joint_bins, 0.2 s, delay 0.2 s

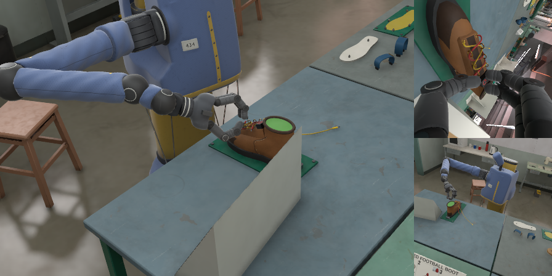R joints 112 70 -106 120 -25 22 65, 737 -171 942, 31 85 -43, -24 51 83, 7, tips 0 -16 159, 15 14 160, -15 14 160. Torso joints 407. Base. Camera 1942 -880 1911, -73 35 -59, 49 87 -9

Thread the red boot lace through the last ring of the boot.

128 127 131 127 118 128 183 11 128 128 128 128 128 128 128 128 128 129 128 128 128
